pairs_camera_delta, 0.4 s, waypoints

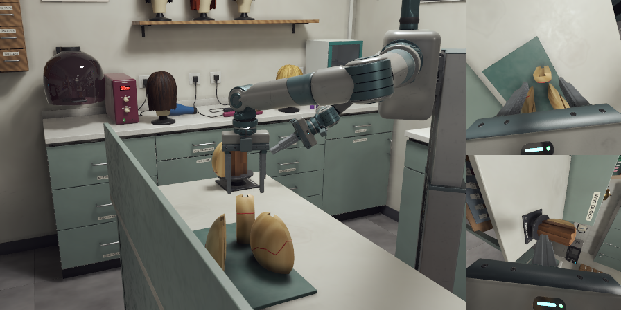R 163 -18 1819, -85 52 3, -50 -81 -31, 0. L 36 95 1296, 1 96 28, 100 -3 4, 81. Base. Camera 635, -1 -96 -28

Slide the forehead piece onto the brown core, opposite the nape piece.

R: position x=+0 y=+0 z=+0 | L: position x=+0 y=+88 z=+26 rotation rx=-0.2 ry=+0.4 rz=+0.5 | base forward=+0 left=+0 turn_left=+0.0
